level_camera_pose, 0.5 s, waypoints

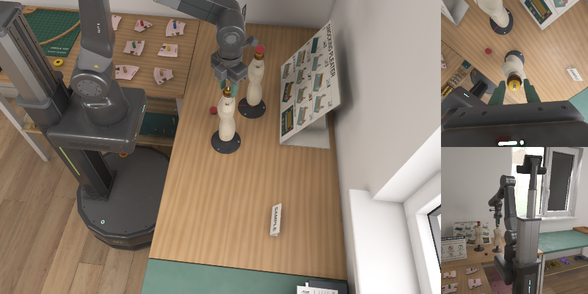R 34 801 732, 0 100 0, 70 0 -72, 39. Base. Camera 1096, 1 84 54, 100 -1 0
R508700433500600500570500428039 B500500500

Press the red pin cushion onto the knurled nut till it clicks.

R510694438502600502574500433054
